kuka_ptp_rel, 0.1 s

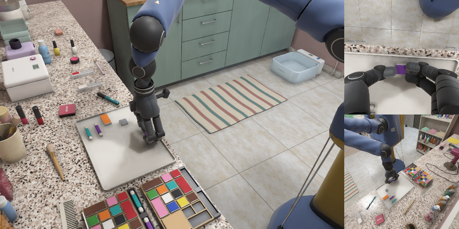R joints -22 111 9 116 -69 11 49, 561 -609 19, 0 0 -100, 25 97 0, 19, tips 0 -23 159, 15 19 160, -15 18 160. Torso joints 537. Base. Camera 966 -56 667, -53 -56 -64, -73 69 0

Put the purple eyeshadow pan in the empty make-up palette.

PTP_REL {A1 -0.88, A2 1.31, A3 1.28, A4 0.52, A5 0.18, A6 0.87, A7 1.34}
GRIP(3.5)
SET_thumb({thumb_x 0.0, thumb_y 1.2, thumb_z -0.1})
SET_index({index_x 0.0, index_y -1.0, index_z -0.2})
SET_middle({middle_x 0.0, middle_y -1.0, middle_z 0.0})
